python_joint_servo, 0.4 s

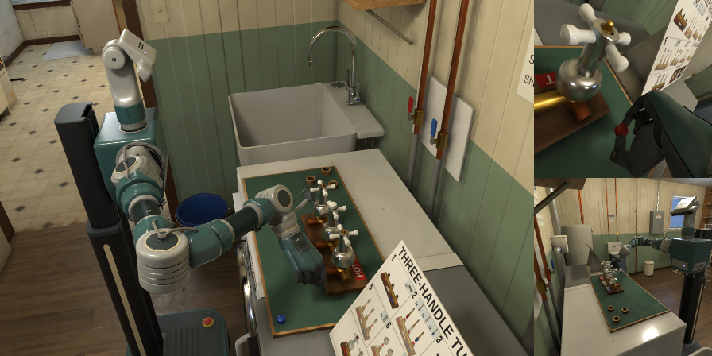R joints 110 78 -117 123 -127 90 -74, 454 -371 59, 0 1 -100, 52 -85 -1, 6, tips 18 31 106, 18 61 108, 6 44 66, -10 41 58, -21 40 53. Torso joints 636. Base. Camera 296 -1163 903, 8 83 -55, 99 -13 -6
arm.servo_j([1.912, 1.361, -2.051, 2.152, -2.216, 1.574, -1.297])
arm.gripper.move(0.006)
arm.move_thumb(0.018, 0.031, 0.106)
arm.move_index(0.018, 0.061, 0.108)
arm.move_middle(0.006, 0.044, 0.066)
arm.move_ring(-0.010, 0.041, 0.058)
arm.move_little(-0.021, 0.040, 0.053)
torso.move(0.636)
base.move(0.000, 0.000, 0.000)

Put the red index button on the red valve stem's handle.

arm.servo_j([2.023, 1.319, -1.917, 2.103, -2.063, 1.712, -1.420])
arm.gripper.move(0.000)
arm.move_thumb(0.018, 0.033, 0.105)
arm.move_index(0.018, 0.056, 0.106)
arm.move_middle(0.006, 0.045, 0.065)
arm.move_ring(-0.011, 0.042, 0.057)
